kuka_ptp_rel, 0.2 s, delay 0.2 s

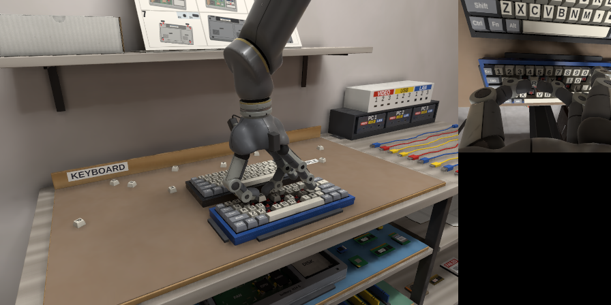R joints 5 24 -7 117 -15 47 91, 511 -109 54, -4 -7 -100, -38 -92 8, 8, tips 0 -17 158, 30 111 168, 0 14 160, -30 111 168. Torso joints 685. Base. Camera 203 349 352, 61 -71 -35, -76 -65 -2

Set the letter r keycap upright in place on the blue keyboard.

PTP_REL {A1 0.00, A2 0.19, A3 0.00, A4 0.00, A5 0.08, A6 -0.21, A7 0.05}
GRIP(0.0)
